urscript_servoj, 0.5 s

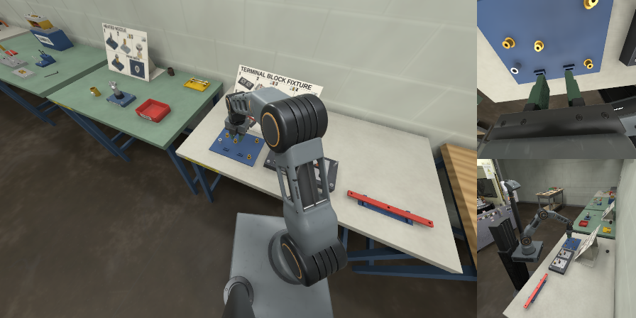R joints -27 36 88 0 56 47, 515 232 106, 0 -1 -100, -34 -94 1, 30. Torso joints 505. Base. Camera 11 174 671, 55 6 -83, 10 -99 0
servoj([-0.4724, 0.6225, 1.5423, -0.0052, 0.9804, 0.8189])
rq_move(174)
set_torso([0.505])
set_base([0.000, 0.000, 0.0000])

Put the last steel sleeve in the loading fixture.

servoj([-0.5860, 0.9098, 1.1376, -0.0003, 1.0918, 0.9296])
